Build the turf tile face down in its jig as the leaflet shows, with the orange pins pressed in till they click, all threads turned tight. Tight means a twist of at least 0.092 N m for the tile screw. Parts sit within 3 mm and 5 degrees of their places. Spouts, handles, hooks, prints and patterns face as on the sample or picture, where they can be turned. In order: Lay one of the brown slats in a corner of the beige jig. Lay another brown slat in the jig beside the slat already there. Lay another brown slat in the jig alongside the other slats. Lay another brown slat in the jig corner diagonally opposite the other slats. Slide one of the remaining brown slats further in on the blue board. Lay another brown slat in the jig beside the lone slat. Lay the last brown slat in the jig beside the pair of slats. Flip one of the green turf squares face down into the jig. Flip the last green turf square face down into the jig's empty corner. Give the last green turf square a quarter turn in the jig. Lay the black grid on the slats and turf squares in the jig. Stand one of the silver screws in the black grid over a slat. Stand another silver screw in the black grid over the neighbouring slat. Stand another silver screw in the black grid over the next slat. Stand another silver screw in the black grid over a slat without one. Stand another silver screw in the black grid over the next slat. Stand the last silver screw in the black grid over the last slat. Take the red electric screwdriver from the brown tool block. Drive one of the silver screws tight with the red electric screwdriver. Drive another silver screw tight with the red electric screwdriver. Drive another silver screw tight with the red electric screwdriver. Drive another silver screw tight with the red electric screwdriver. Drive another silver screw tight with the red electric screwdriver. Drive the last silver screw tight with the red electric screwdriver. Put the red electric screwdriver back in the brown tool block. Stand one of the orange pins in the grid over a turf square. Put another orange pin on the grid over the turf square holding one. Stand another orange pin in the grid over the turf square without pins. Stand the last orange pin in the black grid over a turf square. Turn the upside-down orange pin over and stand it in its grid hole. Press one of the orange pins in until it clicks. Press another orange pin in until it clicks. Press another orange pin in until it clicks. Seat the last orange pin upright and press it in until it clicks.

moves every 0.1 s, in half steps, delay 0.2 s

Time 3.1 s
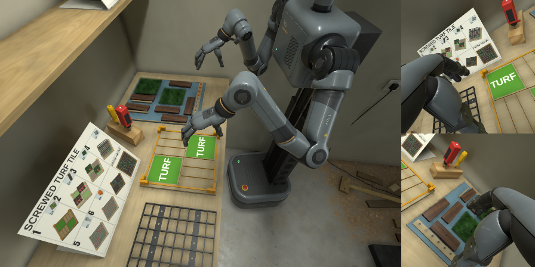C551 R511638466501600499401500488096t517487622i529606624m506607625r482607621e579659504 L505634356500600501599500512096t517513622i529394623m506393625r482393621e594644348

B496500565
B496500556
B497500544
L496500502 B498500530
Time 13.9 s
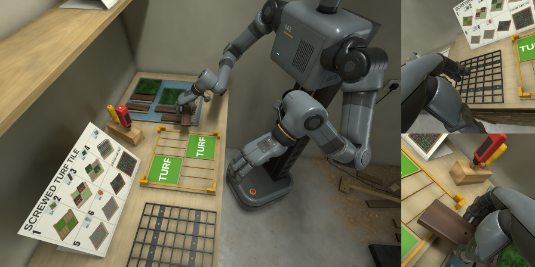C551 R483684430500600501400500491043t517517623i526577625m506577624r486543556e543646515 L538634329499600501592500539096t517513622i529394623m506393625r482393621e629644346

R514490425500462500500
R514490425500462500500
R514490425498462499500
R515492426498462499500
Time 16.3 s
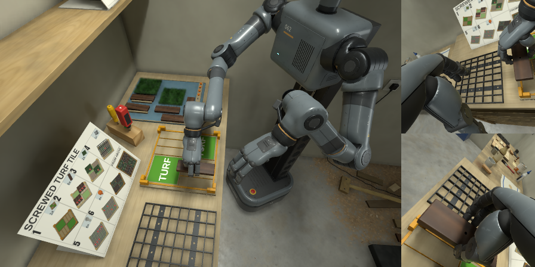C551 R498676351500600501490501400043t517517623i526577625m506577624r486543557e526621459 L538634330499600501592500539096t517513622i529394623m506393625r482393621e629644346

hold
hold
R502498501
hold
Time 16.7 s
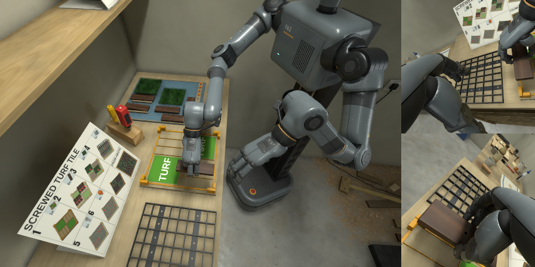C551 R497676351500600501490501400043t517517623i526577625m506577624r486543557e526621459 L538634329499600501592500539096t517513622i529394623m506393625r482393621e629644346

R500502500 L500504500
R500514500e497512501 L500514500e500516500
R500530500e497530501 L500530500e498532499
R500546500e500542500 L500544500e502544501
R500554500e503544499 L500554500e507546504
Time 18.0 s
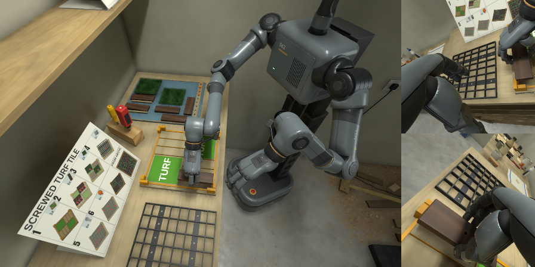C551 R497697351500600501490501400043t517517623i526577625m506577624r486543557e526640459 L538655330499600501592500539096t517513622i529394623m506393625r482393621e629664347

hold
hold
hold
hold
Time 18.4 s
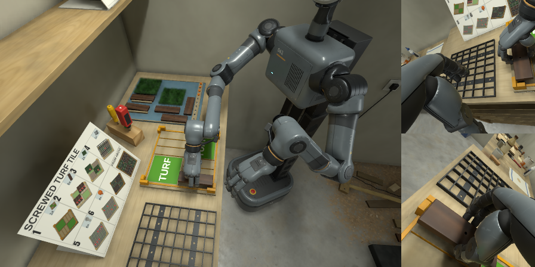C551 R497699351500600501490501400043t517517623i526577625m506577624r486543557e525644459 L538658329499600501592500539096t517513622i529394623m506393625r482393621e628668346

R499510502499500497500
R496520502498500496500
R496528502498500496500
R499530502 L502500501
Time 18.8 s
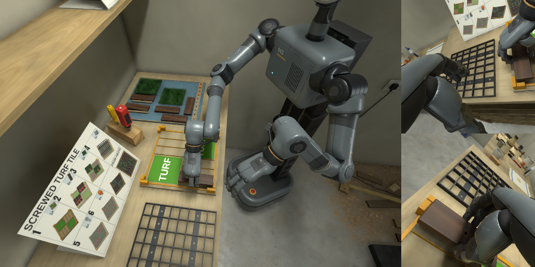C551 R497700351500600501490501400043t517517623i526577625m506577624r486543557e525644459 L538658329499600501592500539096t517513622i529394623m506393625r482393621e628668346

R502526501
R502520501
R500514500
R500510500
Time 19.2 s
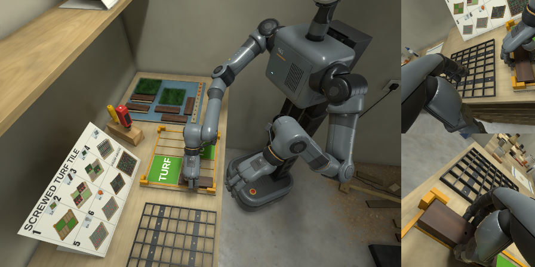C551 R497706351502600500490500400043t517517623i526577625m506577624r486543557e527646458 L538658329499600501592500539096t517513622i529394623m506393625r482393621e629668346

hold
Rt500512498m500495499
hold
hold
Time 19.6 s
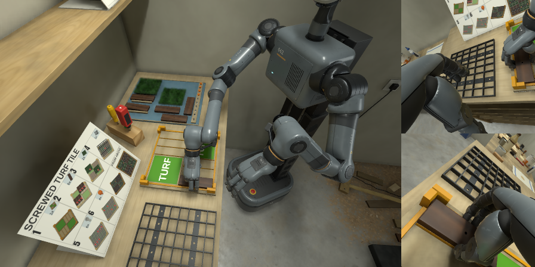C551 R497708351502600500490500400043t517517623i526577625m506577624r486543557e528646458 L538658330499600501592500539096t517513622i529394623m506393625r482393621e629668346

Rt500506500i500497500m500497500
Rt501500500i500500501m500499500
Rt500499500i500501500m500501500
Rt500499500i500502500m500502500
Rt500498500m500502500
R500502500t500497500i500503500m500503500
Rt500496500i500504500m500505500
Ri500503500m500506500
Rm500506500
hold
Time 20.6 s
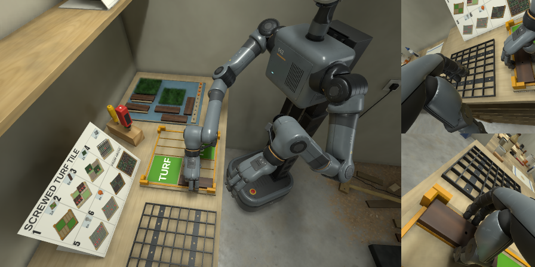C551 R497708351502600500490500400052t517513624i527582625m506580624r486543557e528646458 L538658330499600501592500539096t517513622i529394623m506393625r482393621e629668346

Rm500500501r500499503
R500496500r500498504
Rm500498500
R500496500r500499504
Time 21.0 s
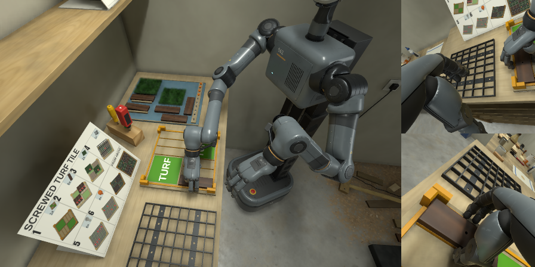C551 R497709351502600500490500400055t517511624i527582625m506584625r487542558e528646458 L538658329499600501592500539096t517513622i529394623m506393625r482393621e629668346

R500496500r500499504
Rr500499505
hold
Rr500500503
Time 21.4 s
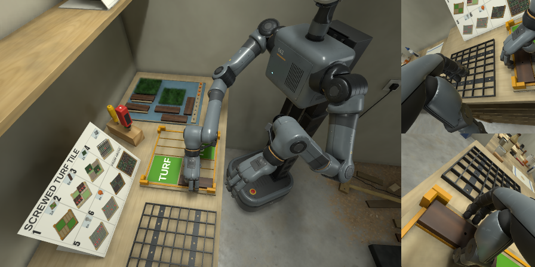C551 R497708351502600500490500400055t517511624i527582625m506583624r487541563e528646458 L538658329499600501592500539096t517513622i529394623m506393625r482393621e629668346

hold
R500492500
R499476502
R494460518
R485448542
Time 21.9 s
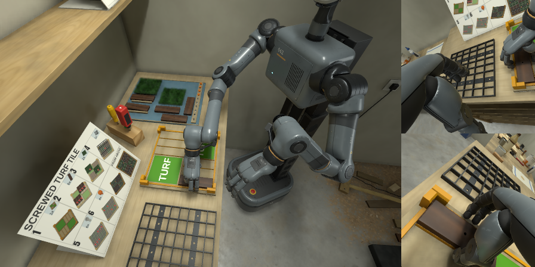C551 R497707351502600500490500400055t517511624i527582625m506583624r487540567e528646458 L538658329499600501592500539096t517513622i529394623m506393625r482393621e629668346

R479452552
R481468545
R489484526
R497494510
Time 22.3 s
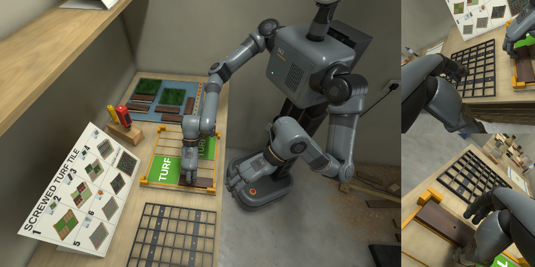C551 R494698358502600500490500401055t517511624i527582625m506583624r487540567e522646467 L538658329499600501592500539096t517513622i529394623m506393625r482393621e629668346

hold
hold
hold
hold
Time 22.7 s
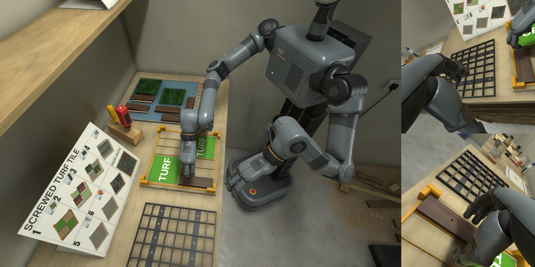C551 R493696361502600500490500400055t517511624i527582625m506583624r487540567e521646470 L538658329499600501592500539096t517513622i529394623m506393625r482393621e629668346

Re516522493
Re531538486
R502502501e538540483
Re537534480
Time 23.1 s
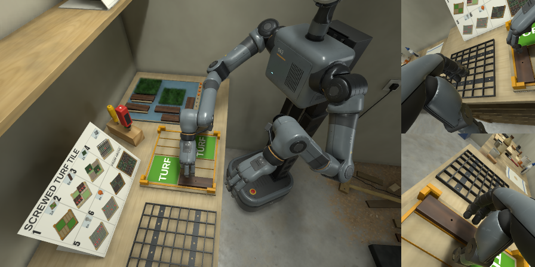C551 R493695361502600500490500400055t517511624i527582625m506583624r487540567e522648469 L538658330499600501592500539096t517513622i529394623m506393625r482393621e628668346

R501502503
hold
Re505502496
hold
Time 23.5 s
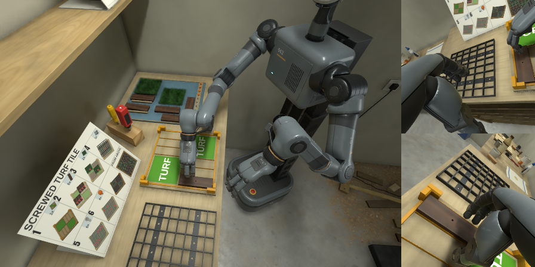C551 R493696361502600500490500400055t517511624i527582625m506583624r487540567e529655466 L538658329499600501592500539096t517513622i529394623m506393625r482393621e628668346

hold
R495498513t500499500e488498516
R486498531e479496536
R475500559e482508554
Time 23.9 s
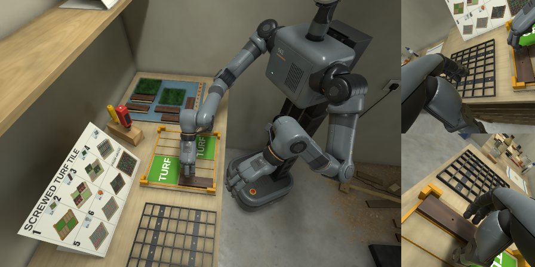C551 R493696361502600500490500400055t517511624i527582625m506583624r487540567e530655466 L538658329499600501592500539096t517513622i529394623m506393625r482393621e629668346

R469500581e494522563
R465500593e499522569
R463498596502500501500
R462500598
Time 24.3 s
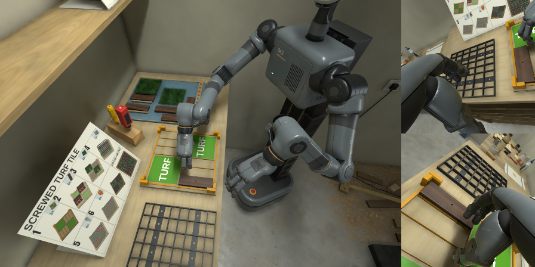C551 R488696373502600500490500401055t517511623i527582625m506583624r487540567e527657476 L538658329499600501592500539096t517513622i529394623m506393625r482393621e628668346

R463500596
R463500596
R462500598
R462500598
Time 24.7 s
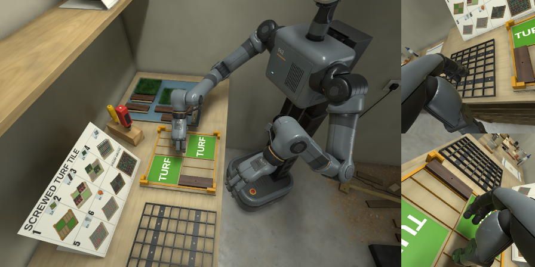C551 R480696394501600500490500401055t517511623i527582625m506583624r487540567e527659492 L538658329499600501592500539096t517513622i529394623m506393625r482393621e629668346

R463498596500498500500
R463498596
R463500596
R463500596502500501500
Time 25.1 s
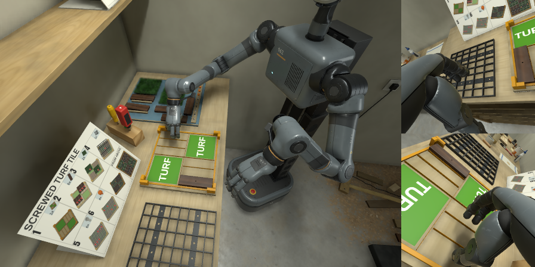C551 R472696415501600500490500400055t517511623i527582625m506583624r487540567e528659506 L538658330499600501592500539096t517513622i529394623m506393625r482393621e629668346

R463500596
R462500598
R462500598
R463500596
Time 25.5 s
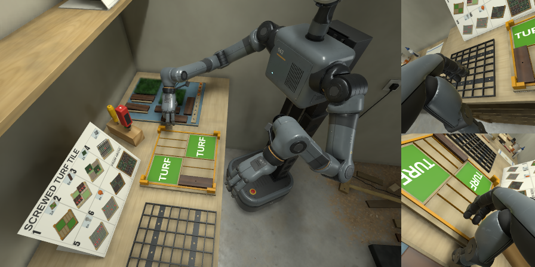C551 R464696436501600500491500400055t517511623i527582625m506583624r487540567e529657517 L538658330499600501592500539096t517513622i529394623m506393625r482393621e629668346

R464504595
R466514591
R468522579
R481528549
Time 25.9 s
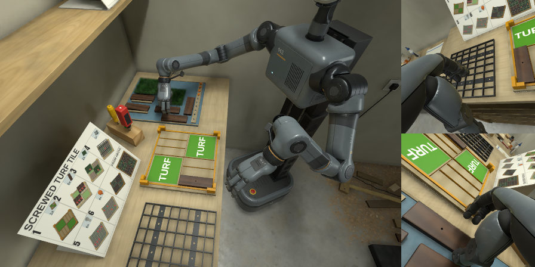C551 R456696455501600500491501400055t517511623i527582625m506583624r487540567e530653525 L538658330499600501592500539096t517513622i529394623m506393625r482393621e629668346

R491530520
R498520503
R500506500
hold
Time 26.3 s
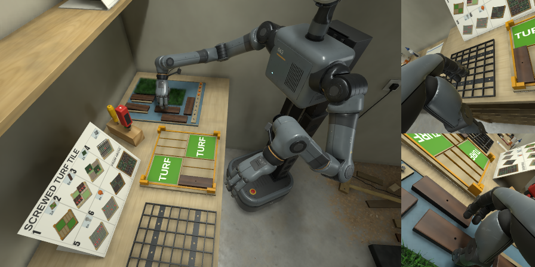C551 R451702469501600501491501400055t517511623i527582625m506583624r487540567e531652526 L538658330499600501592500539096t517513622i529394623m506393625r482393621e629668346

hold
R500510500
R501520503
R501528503
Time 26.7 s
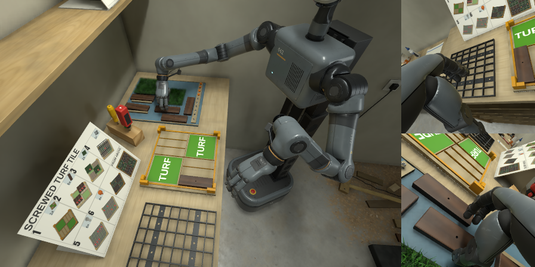C551 R451703469501600501491501400055t517511623i527582625m506583624r487540567e531652526 L538658330499600501592500539096t517513622i529394623m506393625r482393621e629668346

R502528501
R500526500
R500520500
R500510500
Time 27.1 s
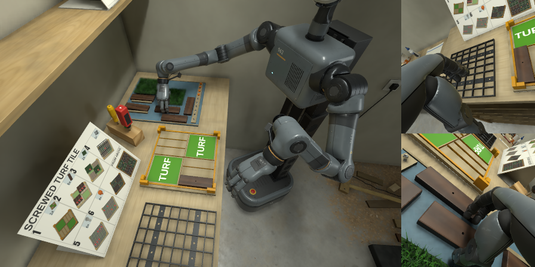C551 R451709470501600501491501400055t517511623i527582625m506583624r487540567e531654525 L538658329499600501592500539096t517513622i529394623m506393625r482393621e629668346

hold
Rm500501501
hold
Rt500503500i500497500m500498501
Rt500509500i499492500m500492500
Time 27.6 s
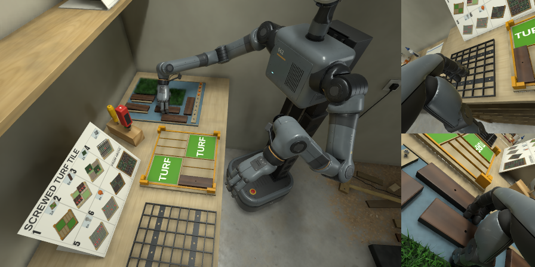C551 R451711470501600501490501400055t517511623i527582625m506582624r487540567e531654525 L538658330499600501592500539096t517513622i529394623m506393625r482393621e629668346

Rt500512500i499488500m500488500
Rt500501500i500501500m500500499
Rt501503499i500502499m500501499r500500498
Rt501509499i500500499m500500499r500500497
Rt501511499i500496499m500496499
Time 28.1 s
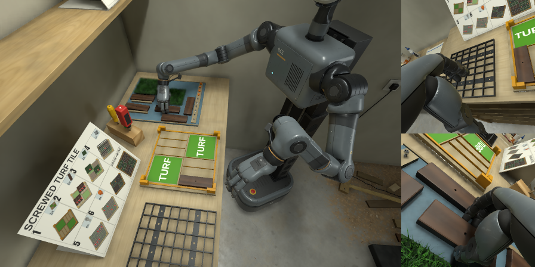C551 R451711470501600501491501400044t516515624i526576625m506576625r487540567e531654525 L538658329499600501592500539096t517513622i529394623m506393625r482393621e629668346

Rt501512499i499492500m500492499r500500497
Ri499492499m500491498r500500497
Rt500511498i499492499 L500500500
Rt500513498r500500497
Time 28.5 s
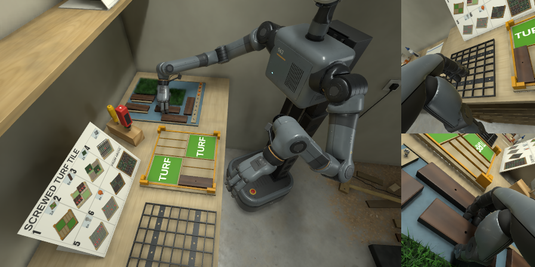C551 R451711470501600501491501400044t517518623i526578624m506578624r487540564e531654525 L538658330499600501592500539096t517513622i529394623m506393625r482393621e629668346

R500496500m500493499
R501482498
R504464493499500502500t501513498r500501497
R513442473
